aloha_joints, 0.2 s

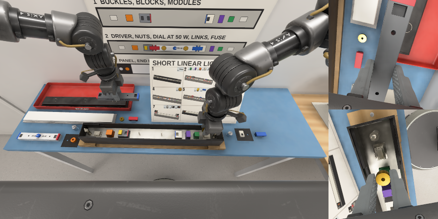R joints 102 19 -120 134 -63 -9 111, 364 -164 966, 0 0 -100, -100 2 0, 21. L joints 103 26 -118 105 -65 4 75, 521 207 991, 4 0 -100, 100 -3 4, 29. Torso joints 813. Base. Head 0 57. Camera 120 1 1495, 54 0 -84, 0 -100 0
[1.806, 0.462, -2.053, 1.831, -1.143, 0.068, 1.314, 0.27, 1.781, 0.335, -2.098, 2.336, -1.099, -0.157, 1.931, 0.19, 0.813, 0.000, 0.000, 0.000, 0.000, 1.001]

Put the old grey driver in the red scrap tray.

[1.803, 0.502, -2.083, 1.686, -1.133, 0.101, 1.140, 0.19, 1.781, 0.336, -2.098, 2.337, -1.099, -0.158, 1.931, 0.11, 0.813, 0.000, 0.000, 0.000, 0.000, 1.000]
